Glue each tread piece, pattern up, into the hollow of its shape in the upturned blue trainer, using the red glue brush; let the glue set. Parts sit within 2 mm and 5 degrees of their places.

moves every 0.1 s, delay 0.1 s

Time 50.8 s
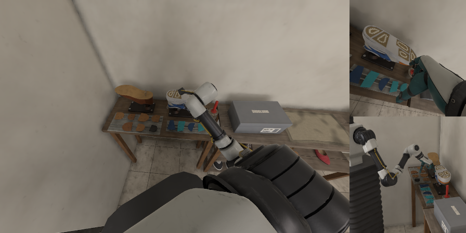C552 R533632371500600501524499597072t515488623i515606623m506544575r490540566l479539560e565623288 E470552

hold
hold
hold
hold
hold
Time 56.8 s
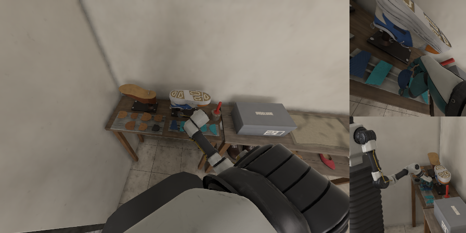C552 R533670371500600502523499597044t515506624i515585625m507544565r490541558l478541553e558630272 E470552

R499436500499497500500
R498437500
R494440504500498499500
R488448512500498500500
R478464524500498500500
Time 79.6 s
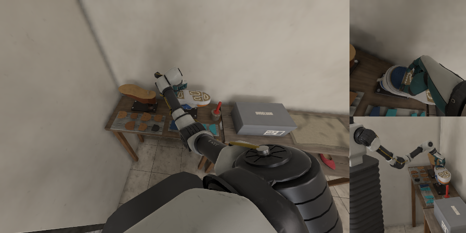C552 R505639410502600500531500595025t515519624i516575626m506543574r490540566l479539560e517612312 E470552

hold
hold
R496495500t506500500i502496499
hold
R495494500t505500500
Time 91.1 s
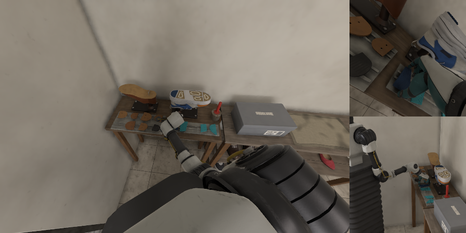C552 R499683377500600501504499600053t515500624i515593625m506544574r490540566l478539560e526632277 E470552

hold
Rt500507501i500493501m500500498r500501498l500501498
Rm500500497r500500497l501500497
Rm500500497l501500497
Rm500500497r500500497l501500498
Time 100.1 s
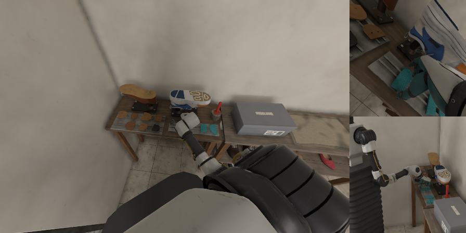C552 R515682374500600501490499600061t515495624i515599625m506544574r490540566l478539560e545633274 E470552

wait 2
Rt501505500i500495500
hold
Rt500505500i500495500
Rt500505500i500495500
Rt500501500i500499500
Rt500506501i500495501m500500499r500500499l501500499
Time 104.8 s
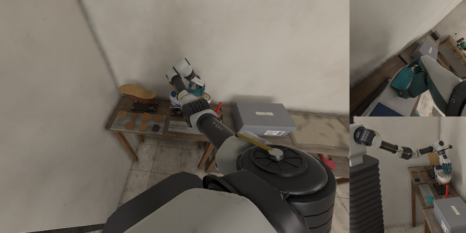C552 R536638412501600500599499515052t515501625i515593626m506544566r490542558l479541553e520594327 E470552

hold
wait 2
R499499498
R499499497
R499500497
hold
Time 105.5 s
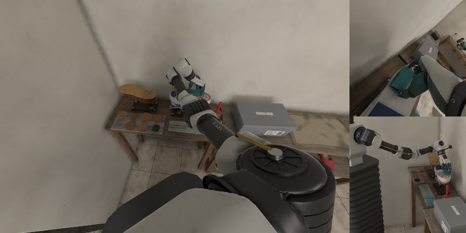C552 R536638412501600500599499515052t515501625i515593626m506544566r490542558l479541553e521594327 E470552

hold
hold
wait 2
R499498498500501500500
hold
hold
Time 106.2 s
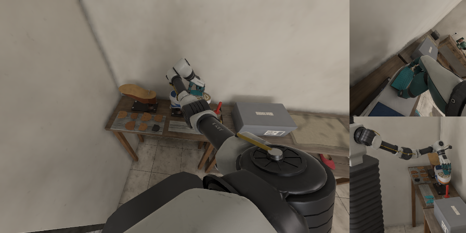C552 R536639411501600500599499514052t515501625i515593626m506544566r490542558l479541553e520594327 E470552

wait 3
Rt500503500i500496500
Rt499500500i500499500
Rt500498500i500502500
Rt500497500i500503500
hold
Ri500502500m500500502r500500502l500500502
Rt500499500m500500505r500500503l500500503
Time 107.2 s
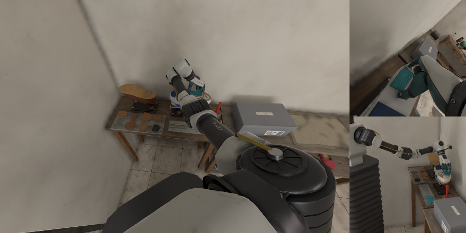C552 R535639411501600500599499514057t515498625i515595625m506544566r490542558l479541553e520594327 E470552

Ri500501500m500500506r500500504
Rm500500505r500500503l500500503
Rm500500503
Rm500500502r500500502
R500496498t500505500i500495500r500499503l501498503
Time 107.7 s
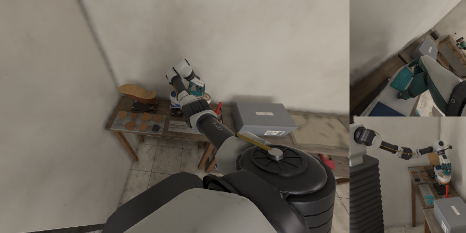C552 R536639411501600500599499514059t515497624i515597625m506544573r490542563l478541557e520594327 E470552

R500490498500499500500
R499484497500497500500i500495500
R496482491500490500500t500504500i500495500
R494484485500483500500t500504500
R492489480500476500500t501500500i500499500
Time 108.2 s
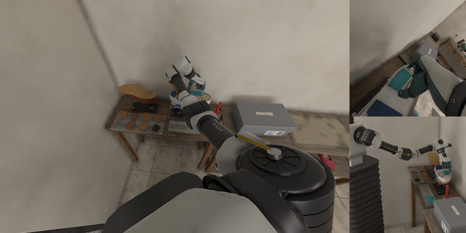C552 R535634410501600500598499520050t515502625i515590625m506544574r490541566l479539560e522597326 E470552

R491494478500473500500t500505500i500495500m500500499r500500499l500501499
R491498477500471500500t500502500i500499500m500500501r500500501
R490498477500471500500t500503500i500497500m501500500r500499500
R490498477500470500500t500499500i500502500m500500501r500500501l500500501
R490498478500471500500t500499500
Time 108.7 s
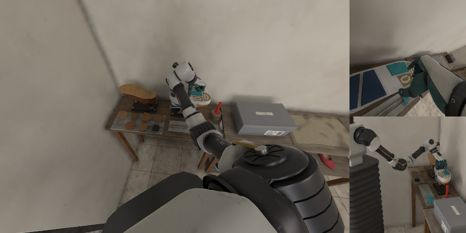C552 R531632400501600500578499562043t515506625i515586625m506544574r490540566l478540559e530614312 E470552

R491499478500471500500
R491498478500471500500
R490498477500471501500
R490498478500471501500
R490499478500471500500
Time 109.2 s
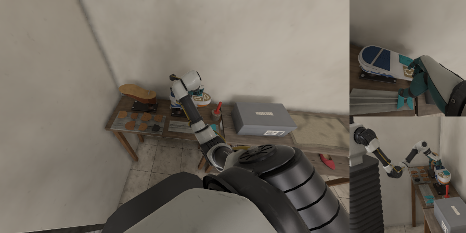C552 R526632390501600501538499593045t515506625i515588625m506544575r490540567l478539560e541623301 E470552

R490498478500471500500
R490498477499471500500
R490498478499471501500
R490499478499471501500
R490499478500472501500
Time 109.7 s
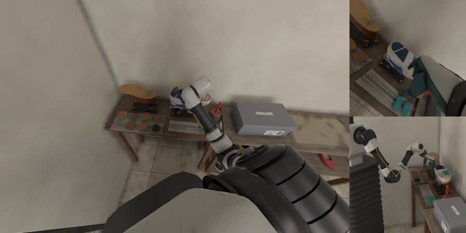C552 R521632379501600501487499599045t515506625i515588625m506544575r490540567l478539560e557624293 E470552

R492499482500476501500
R494499487500482501500
R496499493499490500500
R497499497
hold
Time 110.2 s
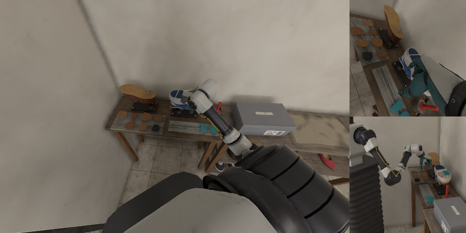C552 R517632371500600501452499588045t515506625i515588625m506544575r490540567l478539560e572618292 E470552

hold
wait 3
R499499500
hold
hold
hold
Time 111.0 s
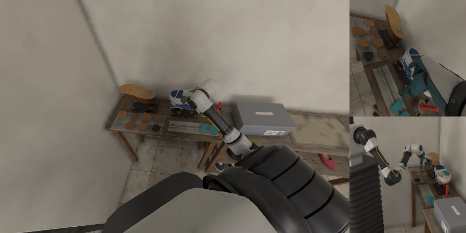C552 R517632371500600501452499588045t515506625i515588625m506544575r490540567l478539560e572618292 E470552

R499499500 B501500496
B502499483
B505499466
B507498450
B509498441
B509498441
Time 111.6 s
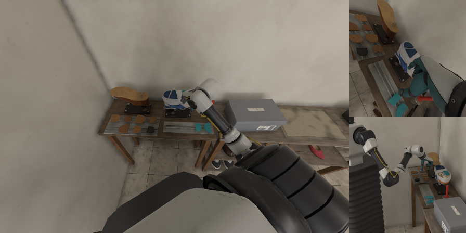C552 R518632372500600501452499588045t515506625i515588625m506544575r490540567l478539560e572618292 E470552

B507498448
R498498499 B505499463
B503499481
hold
hold
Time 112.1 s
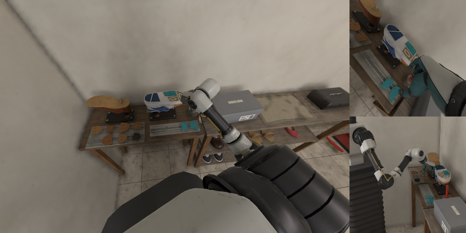C552 R517632371500600500452499588045t515506625i515588625m506544575r490540567l478539560e572618292 E470552

hold
R498506499
R498516499
R498533500
R497547500
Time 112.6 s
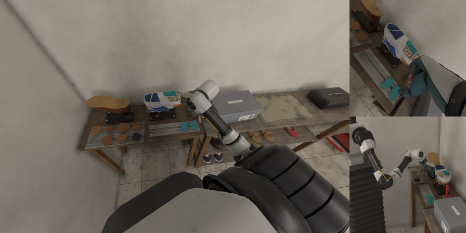C552 R517635371500600500452499588045t515506625i515588625m506544575r490540567l478539560e571620290 E470552

R497557499
R497559499
R497554500
R498546500
R499534500
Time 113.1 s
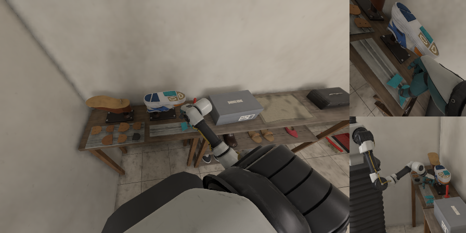C552 R516662372500600500452500588045t515506625i515588625m506544575r490540567l478539560e562628280 E470552

R500523499
R499511499
hold
hold
hold
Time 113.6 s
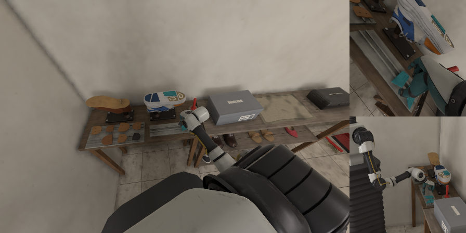C552 R516673372500600500452500588045t515506625i515588625m506544575r490540567l478539560e558629277 E470552

hold
R499506503500499500500
R499513506
R499517506
R499516505
R499514502
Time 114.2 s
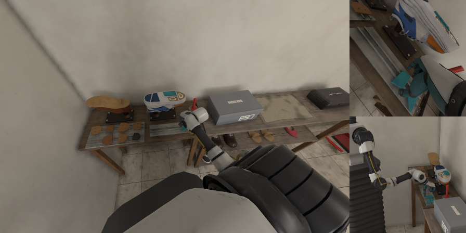C552 R516678374500600500451500587045t515506625i515588625m506544575r490540567l478539560e556630278 E470552

R500510500
R500505499
hold
hold
hold
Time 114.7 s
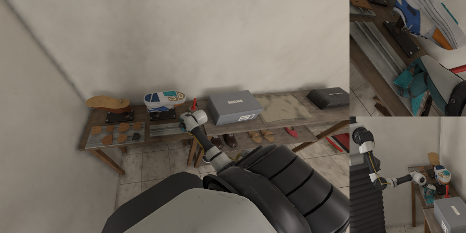C552 R516683374500600500451499587045t515506625i515588625m506544575r490540567l478539560e555630278 E470552

Rt500504500i500495500
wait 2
Rt500503500i500495500
Rt500503500i500495500
Rt500503500i500495500
Ri500497500m500500499r500500499l501500499
Rt500506500i500494500m500500497r500500497l501500497
hold
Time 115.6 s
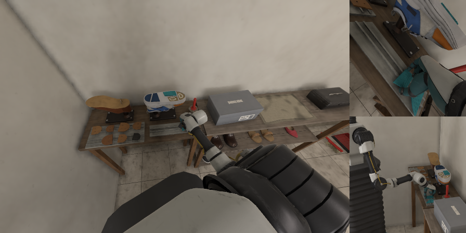C552 R516683374500600500451499587037t515510625i515581626m506544574r490540566l478539560e555630278 E470552

Rt501507499i501493499m500500497r500500497l500500497
Rm500500497r500500497l500500498
Rm500500497r500500497l500500498
Rt500507500m500500497r500500497l500501498
R499497500
R499490500m500500497r500501498l500501498
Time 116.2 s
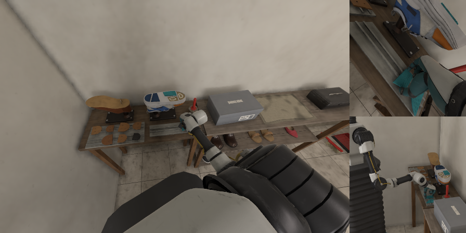C552 R516683374500600500451499587036t515510624i515580625m506544568r490540561l479540555e555630278 E470552

R499481500500502500500
R500470499500508500500
R500461497500516500500
R499453496500524500500
R498449496500528500500
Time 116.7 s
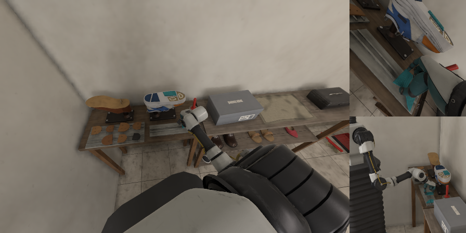C552 R516672374500600501461499592036t515510624i515580625m506544566r490541559l478541553e556630278 E470552

R498448497500530499500
R499447497500530499500
R499448497500530500500r500501499
R498450498499530500500
R494456504499531499500
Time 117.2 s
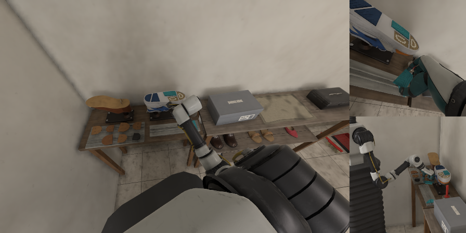C552 R516647373500600501510499599036t515511624i515580625m506544566r490541559l478541553e542631280 E470552

R489465511499530499500
R482479521499530499500
R477489529499530499500
R474496535500530499500
R474498536500530500500
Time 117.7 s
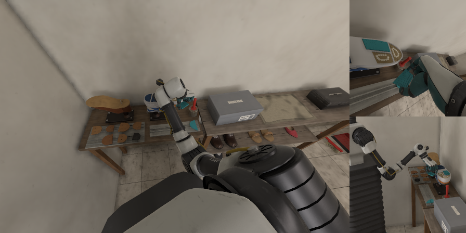C552 R511633380500600500559500580036t515511624i515580625m506544566r490542558l478541553e518624295 E470552

R475499535501528500500
R477499531501525500500
R482503523501520500500
R488506515500514500500
R494510507500507500500
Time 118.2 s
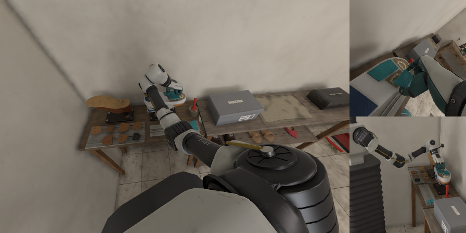C552 R499633397501600500589499546036t515511624i515580625m506544566r490542558l478541553e504605312 E470552

R497510502
R499508499
hold
hold
hold
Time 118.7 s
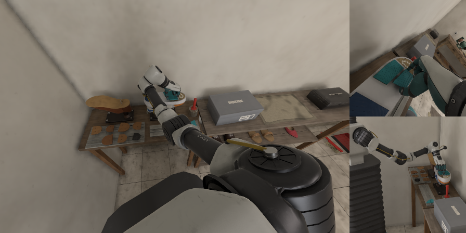C552 R498638399501600500592500540036t515511624i515580625m506544566r490542558l478541553e502602314 E470552

hold
R500498498
R501498497
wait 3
R500498499500501500500
R501498499
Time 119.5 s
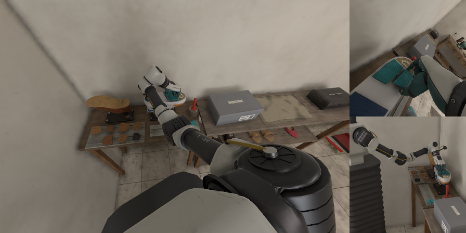C552 R498638399501600500592500540036t515511624i515580625m506544566r490542558l478541553e502603314 E470552

R502499499500502500500
R502500499
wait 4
R499498498
hold
hold
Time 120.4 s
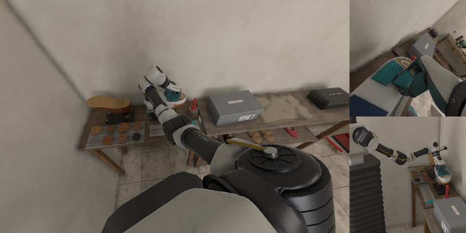C552 R498638399500600500592500538036t515511624i515580625m506544566r490542558l478541553e503602314 E470552

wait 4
Rt501504500i500497500
Rt499500500i500499500
Rt500498500i500502500
Rt500497500i500503500
hold
Rt500499500i500503500m500500501r500500501l500500501
Rt500501500m500500504r500500503l500500502
Rm500500506r500500504l500500503
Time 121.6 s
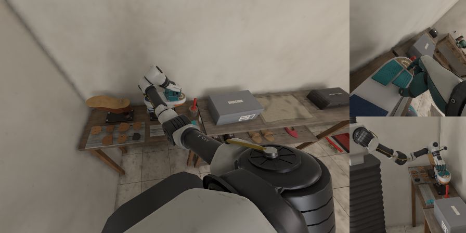C552 R498639399500600500592500538041t515508624i515583625m506544566r490542558l478541553e503602314 E470552

Rm500500506r500500504l501498505
Rm500500504r500500502l501498503
Rm500500503r500500502l501499503
R500497498t500504500i500496500r500499503l500500502
R500490498i500495500m501500500r500499502l500500501
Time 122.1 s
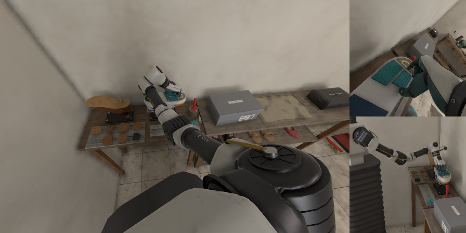C552 R498638399500600500592500538040t515509624i515585625m506543574r490542564l479539559e503602314 E470552

R501483498500498500500i500497500m500500501r500499502
R505481495500491500500t500503500i500496500m500500499r500499500
R511485491500482500500t500501500i500501500m499500500r500500501
R517491486500475500500i500501500
R519495485501471500500m500500501
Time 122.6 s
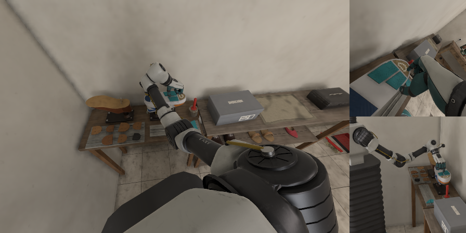C552 R502632397500600500585500553033t515513624i515580625m506544574r490540566l479539559e505606312 E470552

R520498484501470500500
R520498485500469499500
R519498485500469500500
R519498485500470500500
R520499485500470500500
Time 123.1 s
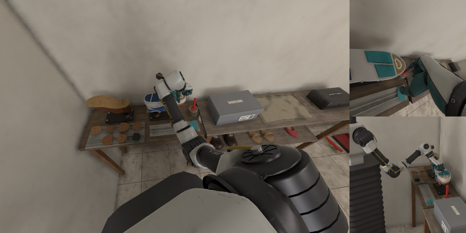C552 R511632390500600501546499589034t515513624i515581625m506544575r490541566l479539559e521621301 E470552

R520499485500469500500
R520498486500469500500
R520498485500470500500
R520498485500470500500
R519498485500470501500
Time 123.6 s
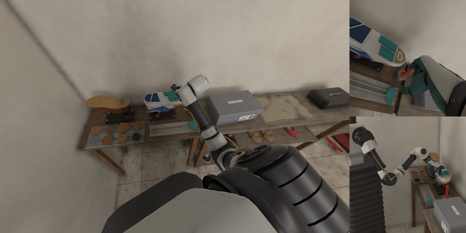C552 R522632383501600501493499600034t515513624i515581625m506544575r490541566l479539559e550624296 E470552

R518499487499470501500
R516501488499472501500
R514505489499471501500
R511509491499471501500
R507515495500470501500
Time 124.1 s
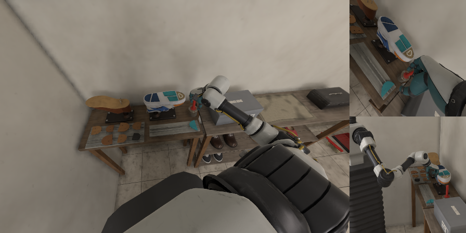C552 R530634376501600501444500583034t515513624i515581625m506544575r490541566l479539559e591601295 E470552

R504521498500470501500
R503526501500470501500
R501527501500470500500
R500528501500469500500
R499528500500469500500
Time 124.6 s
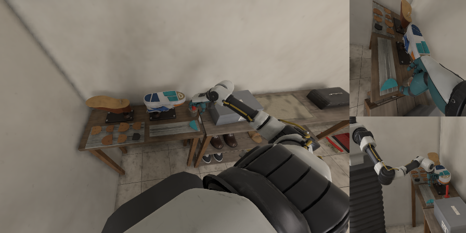C552 R532646375500600500410500543034t515513624i515581625m506544575r490541566l479539559e595595296 E470552

R499529500500469500500
R498529499500469500500
R498534499500474500500
R499540499500480500500
R499537499500488499500
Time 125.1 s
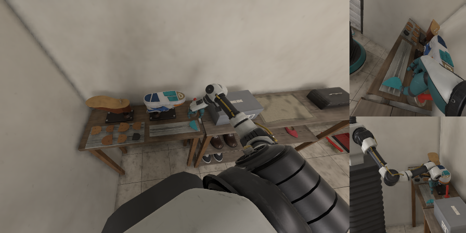C552 R532663375499600500400499495034t515513624i515581625m506544575r490541566l479539559e577608302 E470552

R499526499501495499500
R500513499
hold
R500499499
hold
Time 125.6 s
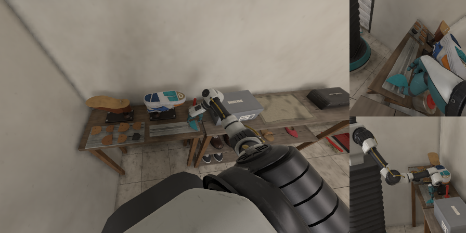C552 R532673375499600500401499488034t515513624i515581625m506544575r490541566l479539559e568613304 E470552

hold
R499506499
R499513499
R499516499
R500515500
R499513499
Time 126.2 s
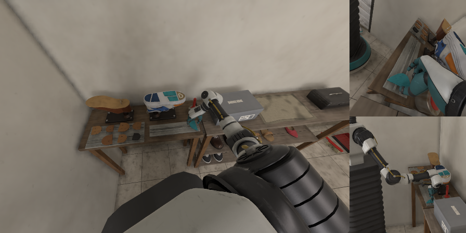C552 R532678375499600500401499488034t515513624i515581625m506544575r490541566l479539559e565614304 E470552

R499510499
R500505499
hold
hold
hold
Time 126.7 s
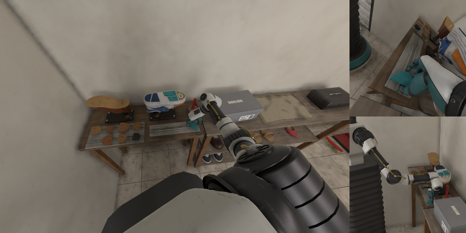C552 R532683375499600500401499488034t515513624i515581625m506544575r490541566l479539559e562614305 E470552

Rt500505500i500495500
R499498499
Rt500505500i500495500
Rt500504500i500495500
Rt500504500i500495500
Rt500502500i500497500m500500499r500500499
Rt500506499i501494499m500500497r500500497l500501498
Rl501500497
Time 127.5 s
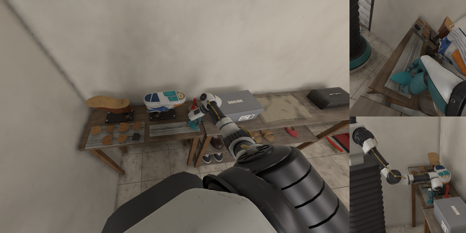C552 R532682375500600500401500488027t515518625i515575626m506543574r490541566l479539559e562614305 E470552

Rt500508499i500493499m500500497r500500497l501500497
Ri500493499m500500497r500500497l501500498
Rm500500497r500500497l500500498
Rm500500497r500500497l500501498
hold
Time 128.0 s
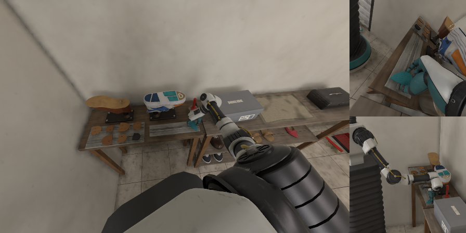C552 R532682375500600500401500488026t515519625i515575625m506544569r490540561l479539555e562614305 E470552

R500497499m500500497r499501498l500501499
R500490499
R500482499500502500500
R500474499500511500500
R500470499500520500500
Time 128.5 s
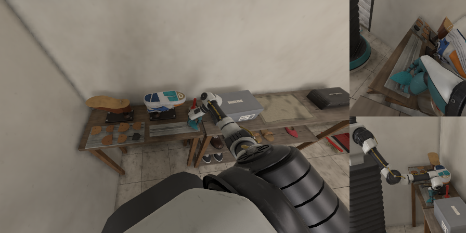C552 R532679375500600500401500489026t515519625i515575625m506544566r490541559l478541554e564614304 E470552

R500468498500527500500
R499469498500530500500
R499470498500531501500
R498471499500530501500
R498471499500530500500
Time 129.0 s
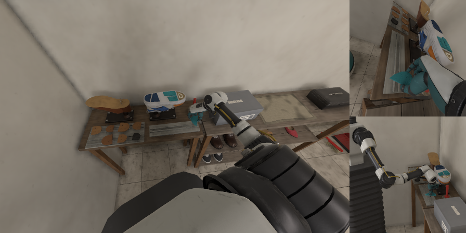C552 R532665375500600500406500533026t515519625i515575625m506544566r490541559l478541554e582610295 E470552

R498471499500531500500
R498470499500531500500
R499471499500531500500
R499471500500531500500
R499471500500531500500
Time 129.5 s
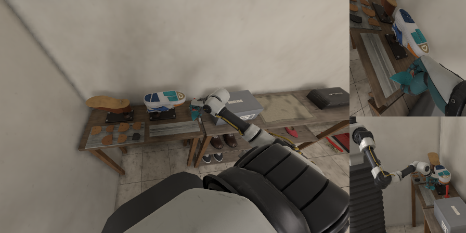C552 R531650375500600500435500576026t515519625i515575625m506544566r490541559l478541554e590606289 E470552

R498471500500531500500
R498472500500531500500
R496474503500531500500
R494478506500531500500
R491484510499531499500
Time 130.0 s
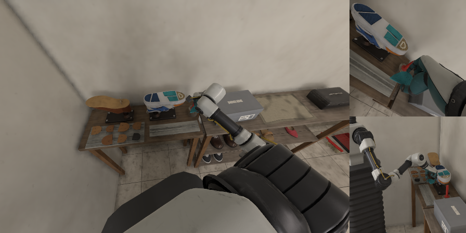C552 R531637376499600501484499599026t515519625i515575625m506544566r490541559l478541554e580614289 E470552

R488490514499531499500
R485494519499531499500
R483498521499531499500
R482500522499530499500
R481500523499530499500
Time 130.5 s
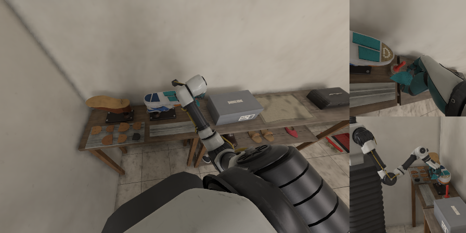C552 R527632384500600501538499592026t515519625i515575625m506544566r490541559l478541554e544625297 E470552

R481499523500530500500
R481499523500531500500
R483499522500530499500
R483499522500530499500
R484498521500529500500
